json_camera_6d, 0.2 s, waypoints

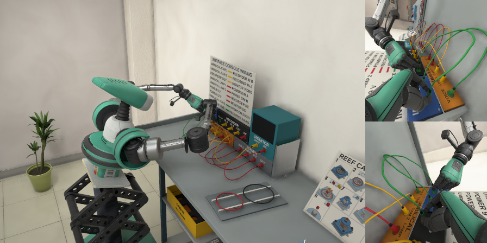R 193 -7 1904, 54 60 60, -48 -37 80, 0, tips 14 37 124, 16 59 126, 7 44 66, -10 42 58, -21 41 53. L 132 -57 2014, 62 52 59, -44 -38 81, 0, tips 14 -36 124, 16 -58 125, 6 -44 66, -10 -42 58, -21 -41 53. Base. Camera 948, 0 -90 -43
{"right": {"position": [0.193, -0.007, 1.904], "rotation": [-0.697, 0.712, -0.086, -0.477, -0.371, 0.797], "gripper": 0.000, "thumb": [0.014, 0.037, 0.124], "index": [0.016, 0.059, 0.126], "middle": [0.007, 0.044, 0.066], "ring": [-0.010, 0.042, 0.058], "little": [-0.021, 0.041, 0.053]}, "left": {"position": [0.132, -0.057, 2.014], "rotation": [-0.647, 0.763, 0.006, -0.444, -0.383, 0.810], "gripper": 0.000, "thumb": [0.014, -0.036, 0.124], "index": [0.016, -0.058, 0.125], "middle": [0.006, -0.044, 0.066], "ring": [-0.010, -0.042, 0.058], "little": [-0.021, -0.041, 0.053]}, "base": [0.000, 0.000, 0.000]}

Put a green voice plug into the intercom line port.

{"right": {"position": [0.196, -0.007, 1.905], "rotation": [-0.692, 0.717, -0.084, -0.484, -0.375, 0.791], "gripper": 0.000, "thumb": [0.015, 0.043, 0.123], "index": [0.017, 0.053, 0.124], "middle": [0.007, 0.045, 0.065], "ring": [-0.010, 0.042, 0.058], "little": [-0.021, 0.041, 0.052]}, "left": {"position": [0.135, -0.058, 2.014], "rotation": [-0.647, 0.762, 0.006, -0.444, -0.383, 0.810], "gripper": 0.000, "thumb": [0.015, -0.043, 0.121], "index": [0.017, -0.052, 0.124], "middle": [0.007, -0.044, 0.065], "ring": [-0.010, -0.042, 0.058], "little": [-0.021, -0.041, 0.053]}, "base": [0.000, 0.000, 0.000]}
